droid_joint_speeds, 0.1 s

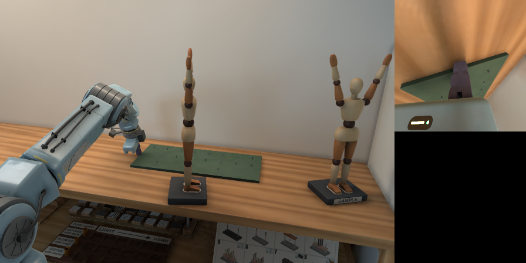R joints 3 70 28 50 -60 61 95, 806 67 17, 29 -11 -95, 95 13 28, 0. Torso joints 467. Camera -297 -430 541, 91 22 -34, 24 -97 2

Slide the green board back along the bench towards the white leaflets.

[0.13, 0.02, 0.00, -0.02, 0.04, -0.03, -0.14, 1.00, 0.000]
